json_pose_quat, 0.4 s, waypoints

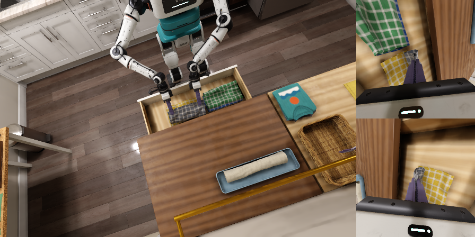R 625 -268 783, 59 -1 -81, -81 0 -59, 4. L 626 -68 782, 58 -7 -81, 80 -10 59, 3. Base. Camera 1152 -217 1976, -37 -2 -93, 30 94 -14
{"right": {"position": [0.625, -0.268, 0.783], "rotation": [0.215, -0.672, 0.674, -0.221], "gripper": 0.004}, "left": {"position": [0.626, -0.068, 0.782], "rotation": [0.230, 0.714, 0.629, 0.205], "gripper": 0.003}, "base": [0.000, 0.000, 0.000]}

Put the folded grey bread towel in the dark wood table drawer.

{"right": {"position": [0.597, -0.268, 0.746], "rotation": [0.176, -0.683, 0.685, -0.180], "gripper": 0.000}, "left": {"position": [0.598, -0.068, 0.746], "rotation": [0.186, 0.726, 0.641, 0.165], "gripper": 0.000}}
